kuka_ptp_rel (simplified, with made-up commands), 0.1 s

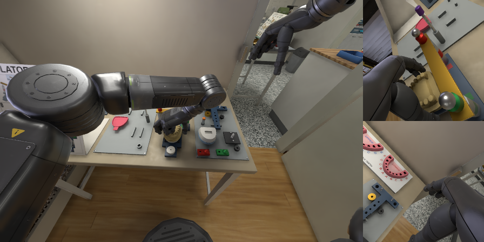R joints 136 64 -86 95 -91 93 -149, 507 -358 1107, 0 0 -100, 100 0 0, 96, tips 15 -12 123, 21 106 124, 4 106 125, -13 107 122, -28 104 102. L joints 115 -12 -102 73 94 -115 155, 473 -59 871, -1 2 -100, -24 -97 -1, 84, tips 15 3 124, 24 -96 125, 7 -96 125, -10 -40 62, -22 -40 57. Torso joints 168. Base. Camera 172 -21 1247, 67 -16 -72, -20 -98 4

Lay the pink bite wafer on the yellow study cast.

L: SET_ring({ring_x 0.0, ring_y 0.1, ring_z 1.4})
